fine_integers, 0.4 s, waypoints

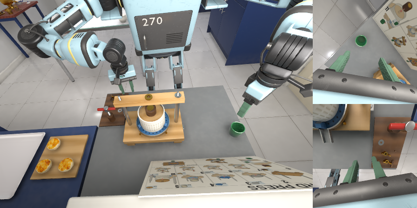R 331 -204 860, -1 0 -100, 20 -98 0, 36. L 549 248 933, 0 0 -100, 53 -85 0, 78. Base. Camera 829 -61 1340, -63 -2 -77, 7 99 -8
33076,-20431,85954,-31248,-3128,172,3561,54911,24839,93261,30180,8596,-42,7752,0,0,0

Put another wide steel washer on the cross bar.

34805,-26630,78206,-31327,-1972,139,3561,54922,24875,93246,30186,8599,-49,7752,19,-14,-2
